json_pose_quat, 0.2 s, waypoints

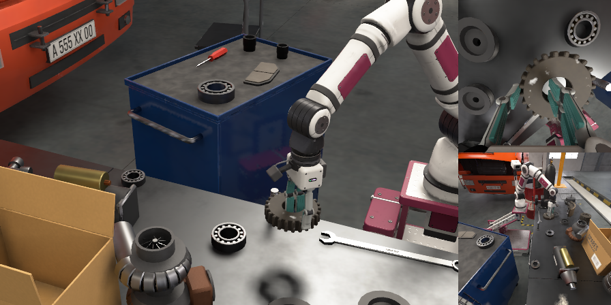R 701 -323 154, 1 0 -100, -74 -67 -1, 51. Camera 1701 -76 924, -79 -34 -51, -39 92 0
{"arm": {"position": [0.701, -0.323, 0.154], "rotation": [0.003, -0.913, 0.407, -0.003], "gripper": 0.051}}

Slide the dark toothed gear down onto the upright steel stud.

{"arm": {"position": [0.686, -0.333, 0.161], "rotation": [-0.015, -0.913, 0.408, 0.003], "gripper": 0.041}}
